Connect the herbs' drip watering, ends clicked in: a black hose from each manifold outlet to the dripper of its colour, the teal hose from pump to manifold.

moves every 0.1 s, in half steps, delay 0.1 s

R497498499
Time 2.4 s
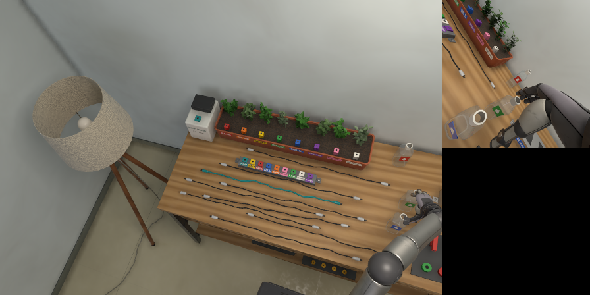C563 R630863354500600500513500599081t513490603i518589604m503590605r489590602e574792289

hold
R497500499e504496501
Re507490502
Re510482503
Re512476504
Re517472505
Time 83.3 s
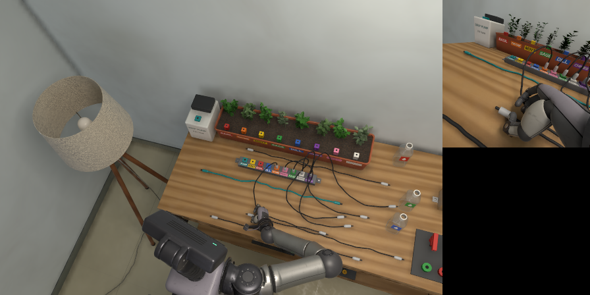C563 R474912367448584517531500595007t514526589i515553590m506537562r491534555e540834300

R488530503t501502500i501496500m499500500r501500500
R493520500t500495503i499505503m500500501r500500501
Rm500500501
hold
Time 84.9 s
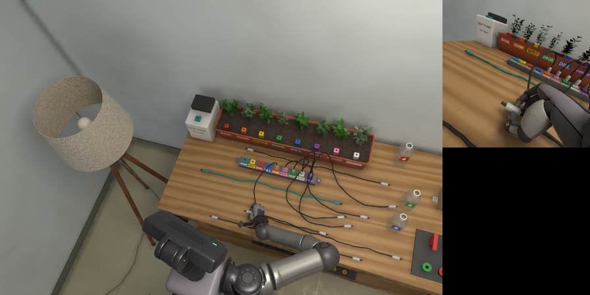C563 R471908370455588516530499595002t514528590i515548591m505537561r492534554e539833306

R462436546492492451500m500500497r500500498
R462438546492492451500r500500498
R461438544493492450500m500500497r500500498
R462440546493492450500r500500498
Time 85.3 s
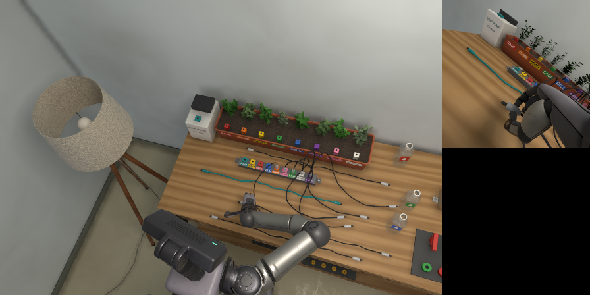C563 R466898378479597510525495597001t514529590i516548591m505537557r492534551e532823323

R465444547493492450500
R471448548493494450500m500500498r500501498e417450571
R478452548492494451500e421456559
R486460550492494451500
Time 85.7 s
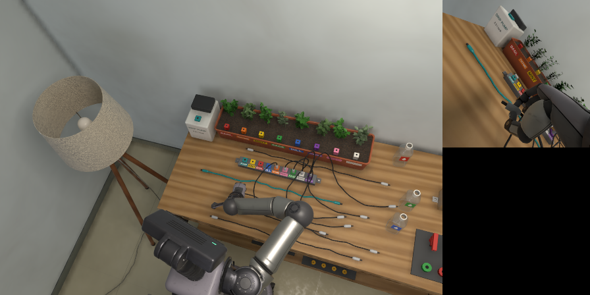C563 R462889386507600506520493598001t514529590i516548591m506537555r492534549e520813337

R494466552492492451500i503486492m500501498r500501498
R502474555493492450500
R512480556493492450500
R522488557493492450500
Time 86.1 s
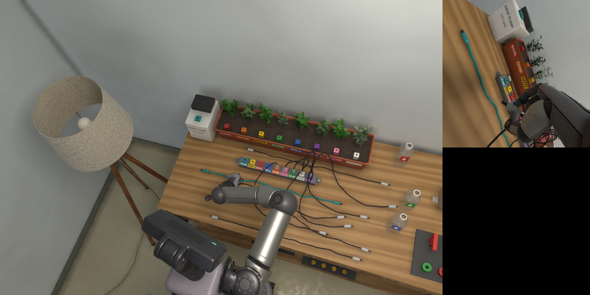C563 R462884394535594502514493599002t514529590i515548591m506538553r492536547e507807345

R534496557494492452500
R545504559494492452500
R556512562494494452500e461520516
R563520562493494450500
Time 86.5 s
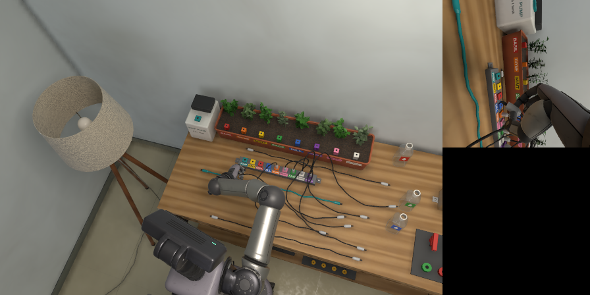C563 R469883404559581501507494600002t514529590i515548591m506538553r492536547e497805349

R570524563493492450500
R576528564493492450500
R578530563493492453500
R577536561493492457500
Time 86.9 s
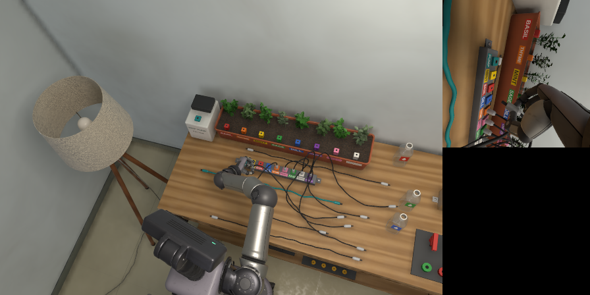C563 R482887415579561500502497600002t514529590i515548591m506538553r492536547e491811352

R574544553494494464500
R564550541497496476500
R551548527
R533534515
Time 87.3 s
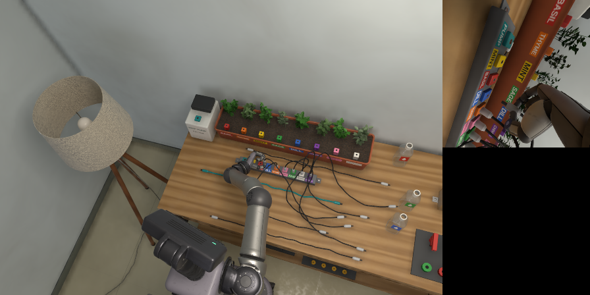C563 R495894424589545500499501600002t514529590i515548591m506538553r492536547e486821353

R516518507
hold
hold
R499500498
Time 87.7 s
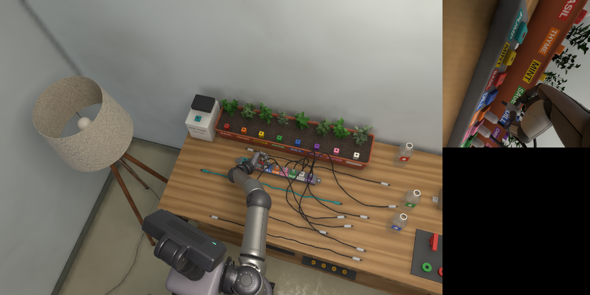C563 R498897425590544501499500600002t514529590i515548591m506538553r492536547e486825353

hold
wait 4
R499496498
hold
hold
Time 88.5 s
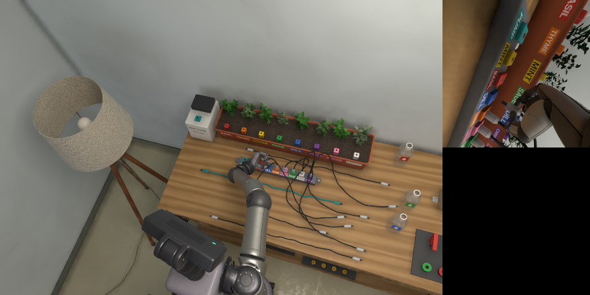C563 R498897425590544501499500600002t514529590i515548591m506538553r492536547e486826353

R498498497
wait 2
R499498498
R499502498501500497500
R499508498502500492500
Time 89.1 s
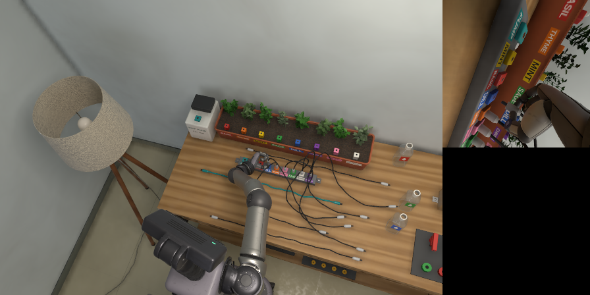C563 R498897425590544501499500600002t514529590i515548591m506538553r492536547e486825353

R499516498504500488500
R499520498
R499520498503498493500
R498518497
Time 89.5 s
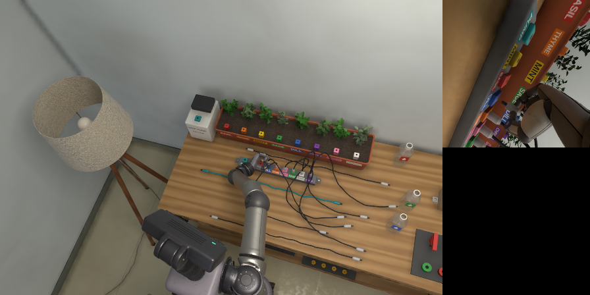C563 R498899425592540501499499600002t514529590i515548591m506538553r492536547e484829353

R499514498
R499512498
R499510498
R499510498
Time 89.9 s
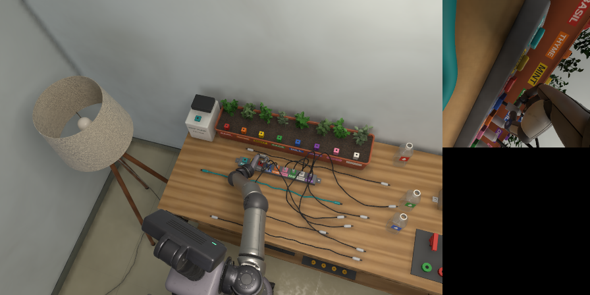C563 R498902425592538502498498600001t514529590i515548591m506538553r492536547e482832352

R499510498
hold
hold
hold
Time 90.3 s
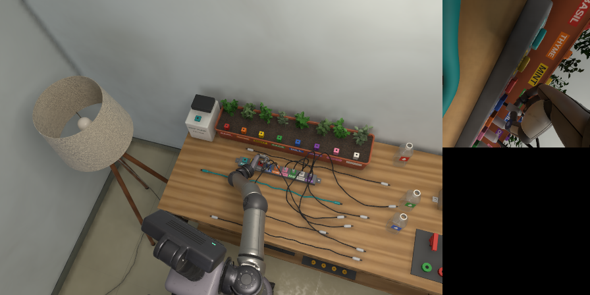C563 R498902425592538503498498600001t513529589i515548591m506538553r492536547e482832352

R500512496
R500518493t504520488i505480485
R499522491499500503500t504522486i505479483r500501500
R499524491t505523486i505478483
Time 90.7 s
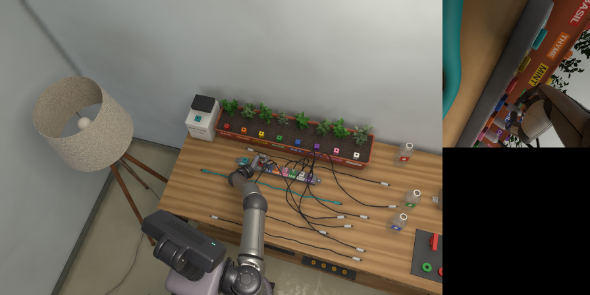C563 R498903425592538503498497600001t513529589i515548591m506538553r492536547e482833352

R499526491498500504500
R500528488t506522486
R500532488t507522485
R500534488
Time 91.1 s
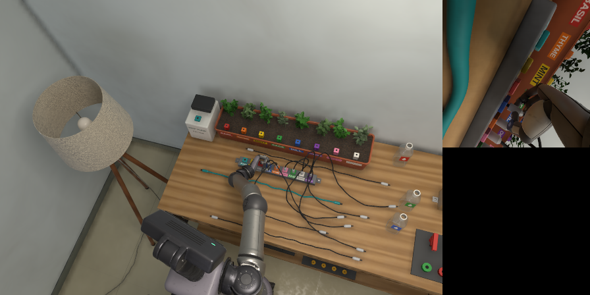C563 R498904425592539503498496600000t511530589i515548591m506538553r492537547e482834352

R500536488
R500538488
hold
R500524488497500502500
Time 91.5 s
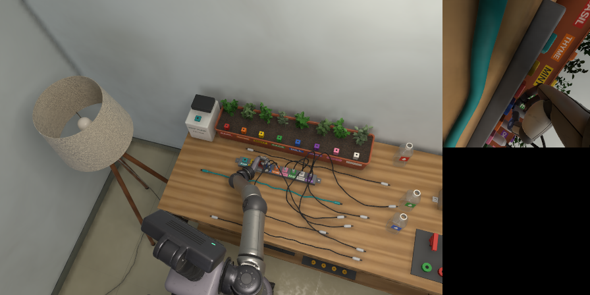C563 R498907424592539503498496600000t510531588i515549591m506538553r492537547e481836351

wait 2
Rt508520487
hold
R499518491t504511495i503486493
R499510494t501500500i500499500
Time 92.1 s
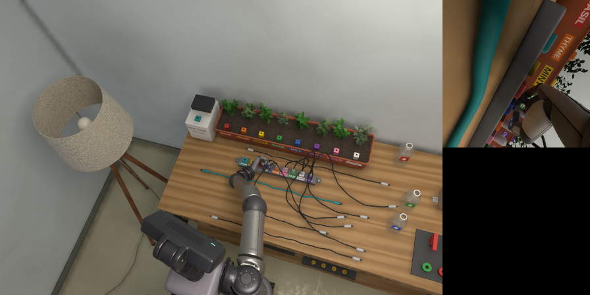C563 R498907424592540503499496600000t510532588i515549592m506538553r492537547e481836351

R501502497t500498500i500501500
R502494499t501497500i500501499
R501484502t500496500i500502499
R501470502497500502500t500496501i500502500
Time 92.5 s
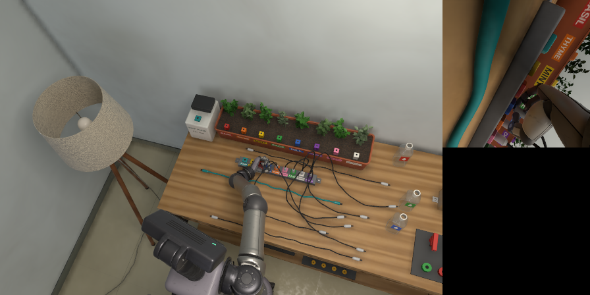C563 R498907424591540502499498600003t509529588i515552592m506538553r492537547e482835351

R499462503498500504500t500497500i500502500
R499458503496500505500
R498466501498500504500t502499501i500501500m500499503r500499502
R500476500498500504500t503499502m500500505r500498505
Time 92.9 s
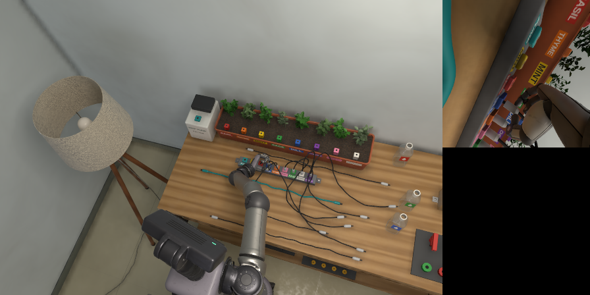C563 R499901425591542502499499600008t510526588i515554592m506538553r492537547e484830352

Rt504499502m500500505r500498505
Rm500500505r500498505
Rt502499501m500500504r500499504
Rm500499504
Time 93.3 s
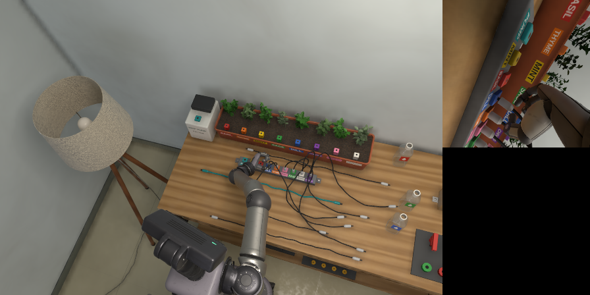C563 R498899425590544501498500600009t513525590i515555592m506537559r492534553e485826353

Rr500500502
hold
Rt500504500i500496500
R499498498t500505500i500495500
R500496496i500495500
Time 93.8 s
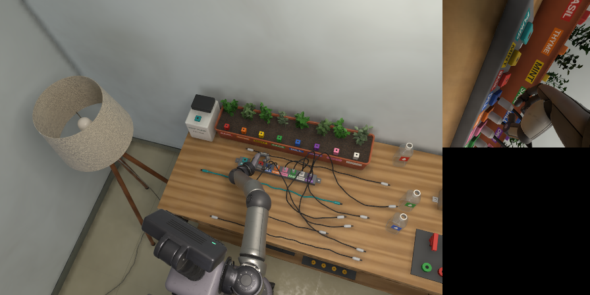C563 R499899425590544501498500600006t514526591i515553592m506536562r492534555e485826353

Ri501495500
Ri501495500
Ri501495500
Rt500503500i500495500
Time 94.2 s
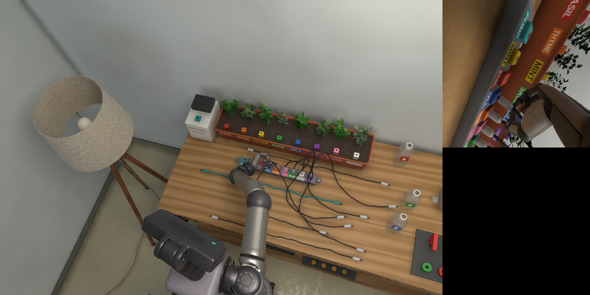C563 R499899424590544501498500600000t514529591i516547592m506536562r492534555e486826353

Rt500504500i500495499
Ri500499500
Rt501505499i500500499
Rt501504498i501495497
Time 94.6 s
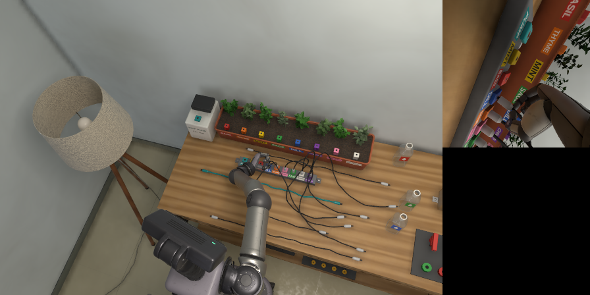C563 R499899424590544501498500600000t514530591i515545593m506536562r492534555e486826353

Rt502508495i502490494m500500498r500500498
Rt502509494i502489493m500500497
R497500499t502509495i502490494r500500497
R497504499m500500497
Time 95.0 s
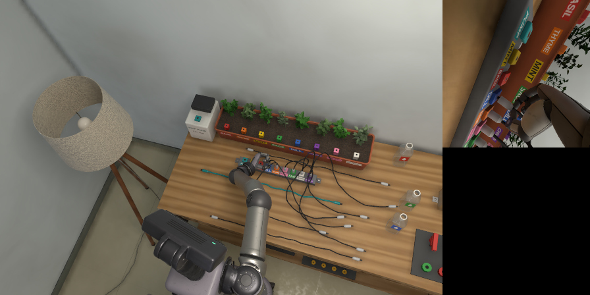C563 R499899424590544501498500600000t514531590i517544592m506536560r492534554e486826353

R495510499t502511494i502489493m500500497r500500498
R495514499t502512493i502487492r500500498
R495518499t502514491i503486490m500500497r500500498
R497522499t503516491i504484489r500500498
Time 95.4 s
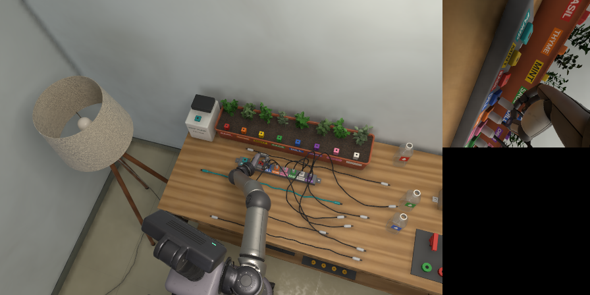C563 R498899424590543501499499600000t514532590i516544592m506536557r492534551e485827353

R497524499t503517489i504483487m500500497r500500498
R499524498t503518489i504482487r500501498
Rm500501498
Rt503517490r500501499
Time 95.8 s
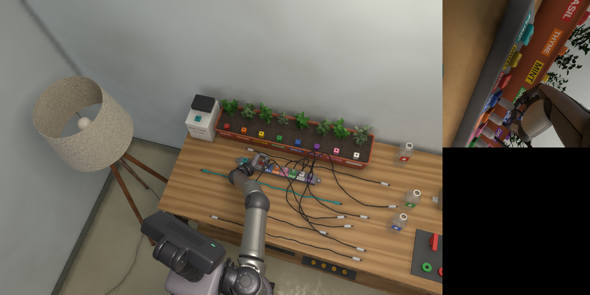C563 R498900425590543502499499600000t514532589i516544591m506536554r492534549e484828353

Rm500501499r500501499
hold
Rr500501499
R501522497
R501526497
R502528496
R502530496
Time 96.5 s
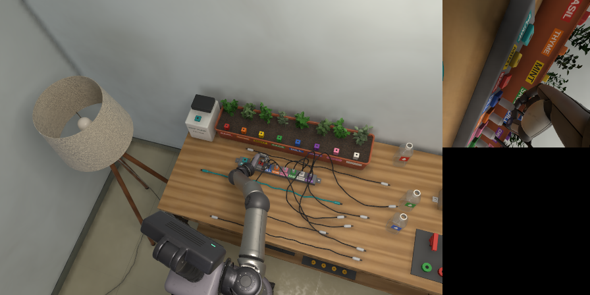C563 R498900425590543502499499600000t514532589i516544591m506538552r492536547e484828353

hold
hold
hold
R497522495
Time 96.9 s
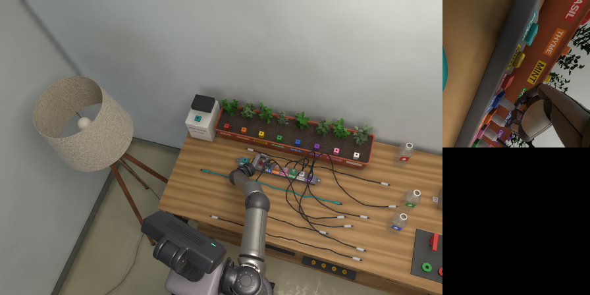C563 R499901425590543502499499600000t513532589i516544591m506538552r492536547e484829352

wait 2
R498514497i504483488
R498506497t503509495i502490493m500500503r500499502e507504500
R499500498t501497500i499504499m500498506r500499504
R495492499t501488501i498513500m500499506r500500506
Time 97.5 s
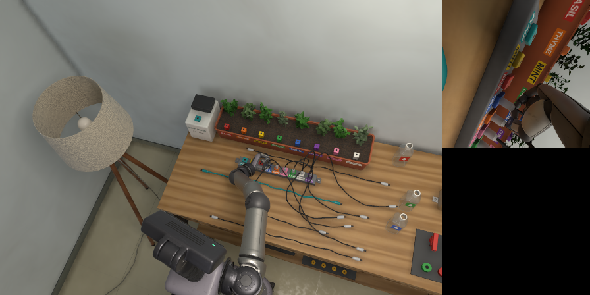C563 R499901425590544502499499600000t513532589i516545591m506538553r492536547e485829352

R476478498t501487502i498515501m500500505r500500506
R453462496501500502500t501488502m500500502r500499504
R435456481503502512500t500496501i499504501m500500504r500499503
R428456466504504523500
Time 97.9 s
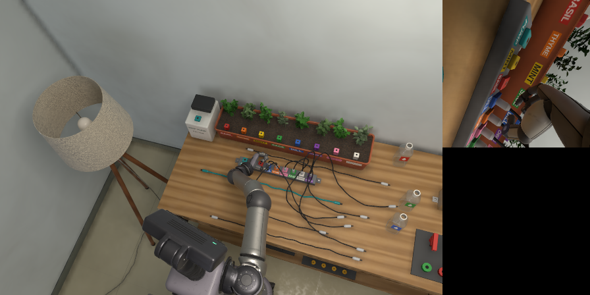C563 R496899425590544501498500600015t514520591i514559592m506537560r492535554e485826353

R433464454504506535500i500499500
R443472448506506541500
R448480445506508545500
R452482443507508547500
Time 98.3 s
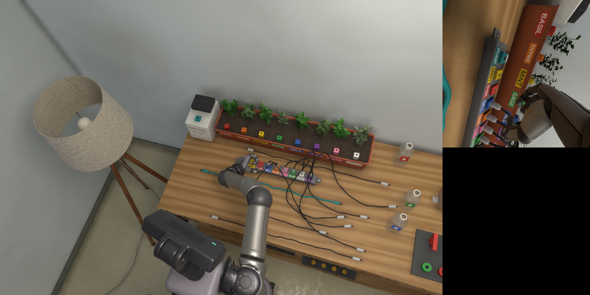C563 R484893418581559501501497600015t514520591i514559592m506536563r492534556e488817353

R453484442507508547500
R455486441507508547500e552478482
R455490441507508547500e553484480
R456492442507506547500e555494479
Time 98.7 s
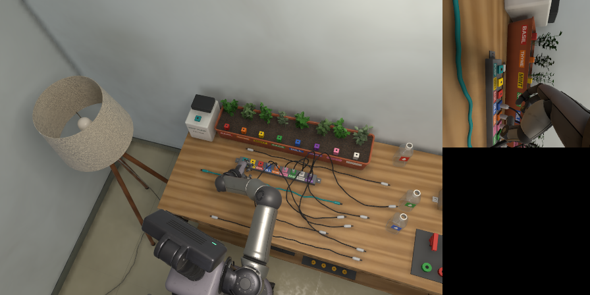C563 R476891409563578501506494600015t514520591i514559592m506536563r492534556e496811350

R456494442506506545500
R456496442506506545500
R457498440506508545500
R457500440506508548500
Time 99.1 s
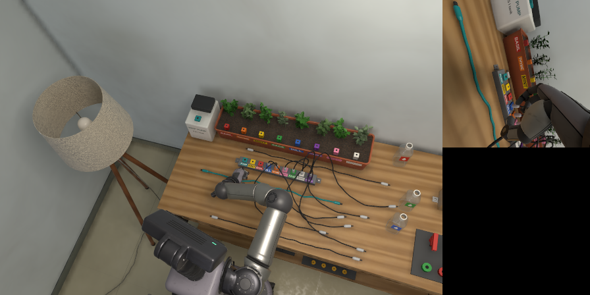C563 R468891400540592503512492599015t514520591i514559592m506536563r492534556e504810347

R458502439506508548500
R458506439506506548500
R458508439507506547500e546532472
R458510439507506547500e545542470
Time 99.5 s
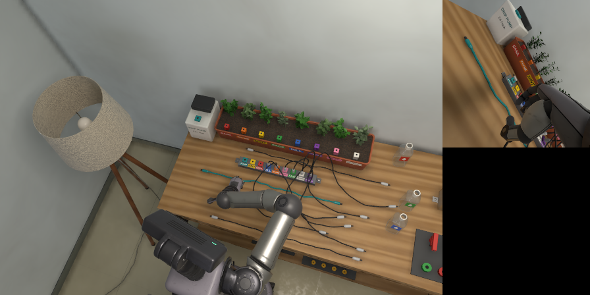C563 R460891390514599505519492598015t514520591i514559592m506536563r492534556e512812342

R458510439507508547500
R460512438506508545500
R460514438506506545500
R460514438507506547500
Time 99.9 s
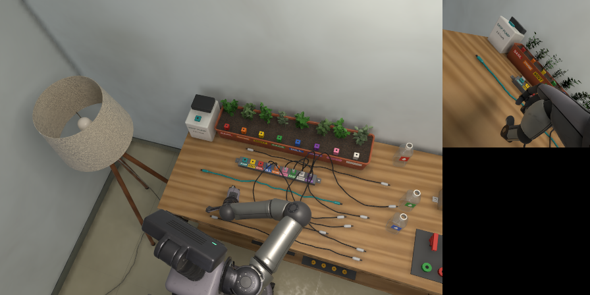C563 R452893380487599509524494597015t514520591i514559592m506536563r492534556e519819338

R460516438507506547500
R458522439507508547500e526572461
R456536447506506541500e513580467
R454552458504506535500
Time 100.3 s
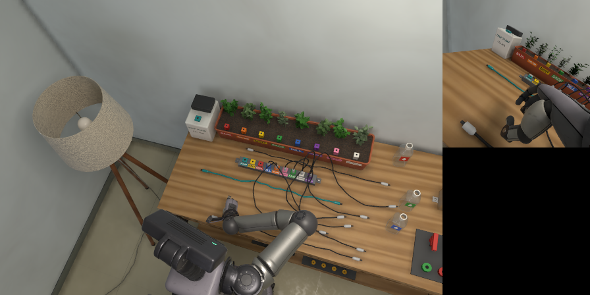C563 R445896370462591514529497596015t514520591i514559592m506536563r492534556e524828332

R458562476503502524500
R467564492
R479546501
R489526502500500500500
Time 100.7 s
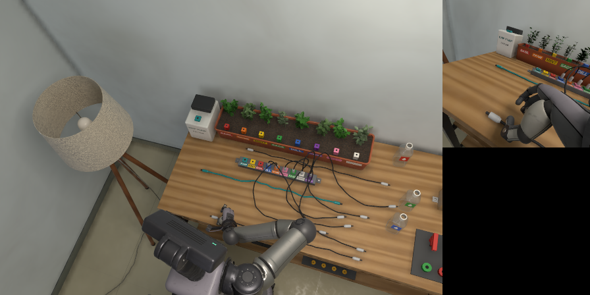C563 R438904365449584517531500595015t514520591i514559592m506536563r492534556e522840329

R496510500
hold
hold
hold
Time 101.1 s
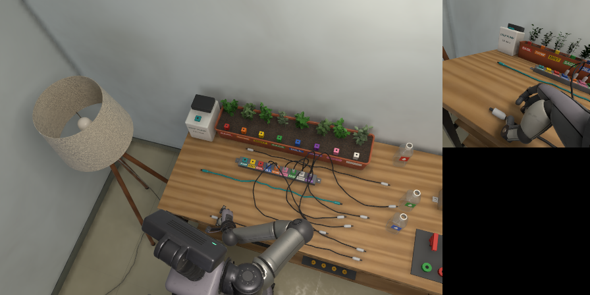C563 R437908365448584517531500595015t514520591i514559592m506536563r492534556e521843330

hold
hold
R498500501
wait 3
R486512504t500502499i500498499
R474526507500502500500t500508497i501492497m500500498r500500498
R465536507t500502499i500498499m499500500r500499500
R466538506t501508497i501492497m500500498r500500498
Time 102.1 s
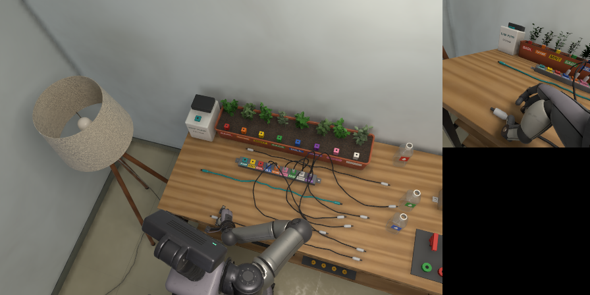C563 R435910366448584517532500595012t514522590i514556591m506536562r492534555e519844331

R477534504t501499501i500501501m500500501r500500501
R489530502t500502500i500496500m500500499r500500499e486524497
R496520500t500497502i499504502m500500501r500500501
hold
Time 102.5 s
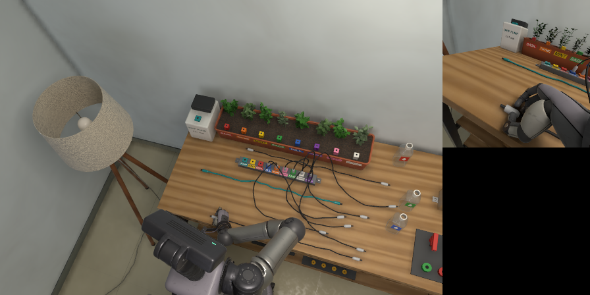C563 R431916367449584518532500595006t515525589i515553590m505536562r492534555e514849332

hold
hold
hold
Rt500503500i501496500
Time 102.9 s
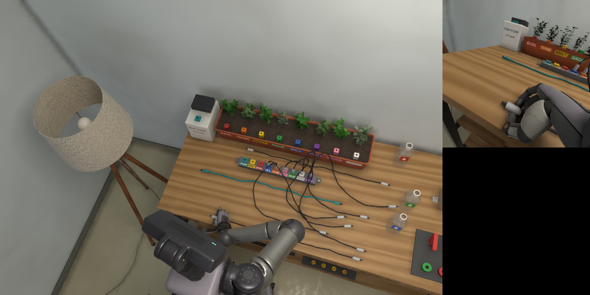C563 R431917367449584518532500595009t515524590i514555591m505536562r492534555e514850332

R499498498t500504500
Ri501495500
R498494501t500503500i500495500
R499472503501500497500
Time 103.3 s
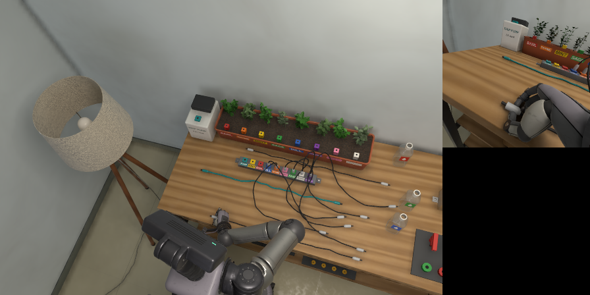C563 R431917367449584518532500595004t515527590i515551591m505536562r492534555e514850332

R504446507500498493500t500501499i500497499
R514434520499496482500t501507496i502492495m500500498r500500498
R524434532499492471500t502513492i503487491m500500497
R532442541500490461500t502514492i503487491r500500497
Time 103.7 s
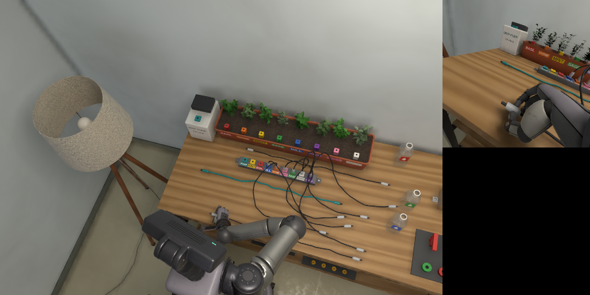C563 R433909369453587517531498595002t515528590i516549591m505536561r492534554e515845334

R534448545498488454500t502514492i503486492m500500497e492426533
R535454547498488454500t501514493m500500497r500500498
R538460547497488453500r500500498
R540466551500488453500m500500497r500500498
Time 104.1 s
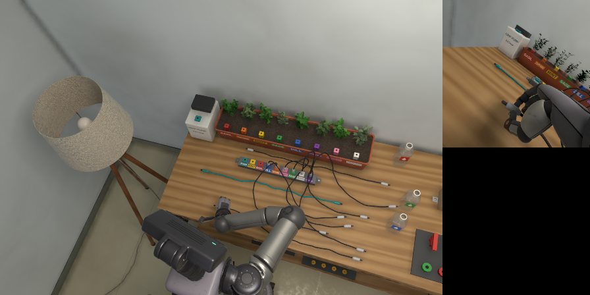C563 R439901376475596514523492597001t515529590i515548591m506536557r492534552e514833339

R541472552500488453500
R539478553500488453500m500500497r500500498
R540480555497488453500
R543484556497488453500
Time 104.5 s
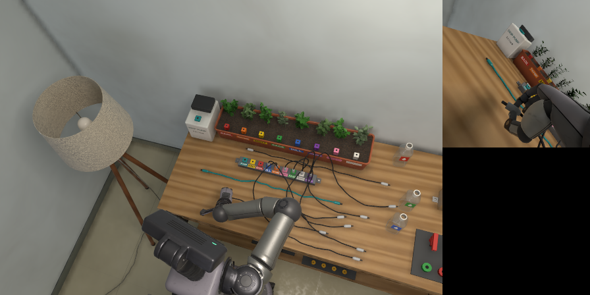C563 R447897384500599512514488598001t515529590i515548591m506536554r492534549e511822343

R543486556498488454500m500501499r500501498e472468515
R543488556500488453500
R543490556500488453500
R544490558500488453500
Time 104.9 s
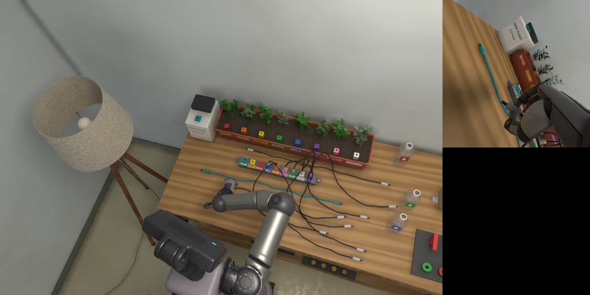C563 R456895394526596512503487599001t515529590i515548591m506537553r492535547e506816346

R544490558500488453500r500501499
R543492556498488454500
R545492555498488454500
R545492555500490453500e469500511
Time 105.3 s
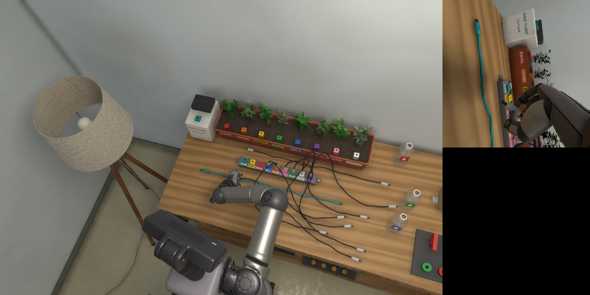C563 R464893403549586514493488599001t515529590i515548591m506537553r492536546e500812349

R545492555500490453500e469506511
R545494555500488453500e465506512
R545494555500488453500e464504510
R546494557500488453500e467508508
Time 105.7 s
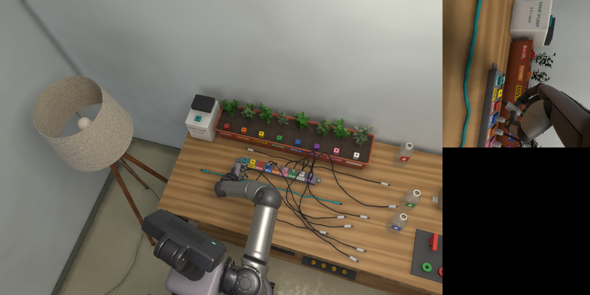C563 R473892413569570517484492598001t515529590i515548591m506537553r492536546e495812351

R548496557498488454500
R551506558499488459500
R552518555499490463500
R548530546501494474500
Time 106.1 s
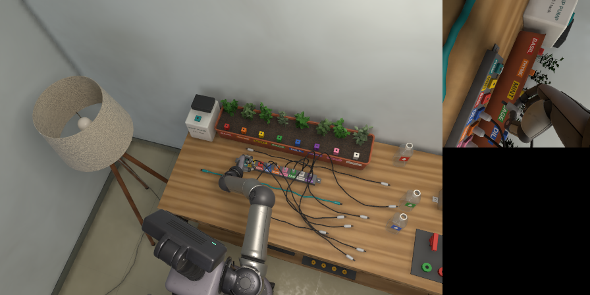C563 R482891423583551522476498597001t515529590i515548591m506537553r492536546e489815352

R538538533501496486500
R526530520
R512518509
R504506502
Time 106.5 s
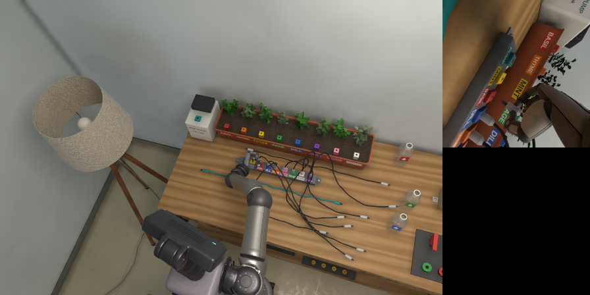C563 R488897428587543523474500597001t515529590i515548591m506537553r492536546e486822353

hold
hold
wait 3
R500496496
hold
